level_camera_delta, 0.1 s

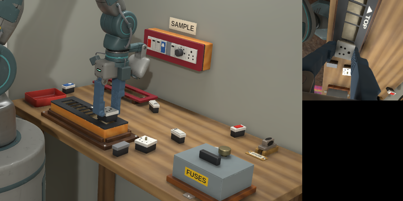R -72 500 1337, -1 100 0, 73 1 69, 43. Camera 581, 2 33 94, 100 -7 0

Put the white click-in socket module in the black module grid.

R500514500500500500490
